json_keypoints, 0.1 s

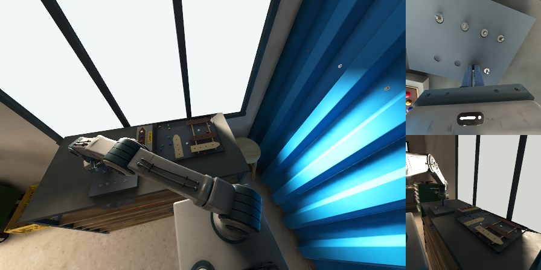R 462 572 50, 0 0 -100, -35 94 0, 4. Base. Camera -2 132 769, 62 -15 -77, -24 -97 0
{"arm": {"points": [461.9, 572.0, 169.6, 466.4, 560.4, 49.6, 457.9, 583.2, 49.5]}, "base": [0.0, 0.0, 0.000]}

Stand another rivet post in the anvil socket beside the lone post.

{"arm": {"points": [462.0, 572.2, 165.3, 465.7, 562.7, 45.3, 458.7, 581.4, 45.3]}}
